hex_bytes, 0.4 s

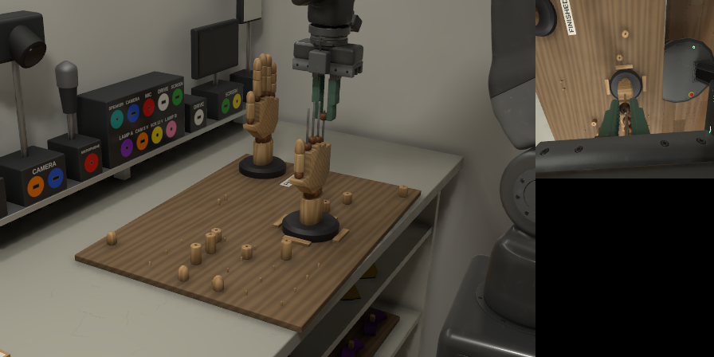R 110 360 1205, 0 100 0, 88 0 -47, 14. Base. Camera 585, 1 38 93, 100 -3 0

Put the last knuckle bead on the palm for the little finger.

8047FCA01800800800FFF800800800
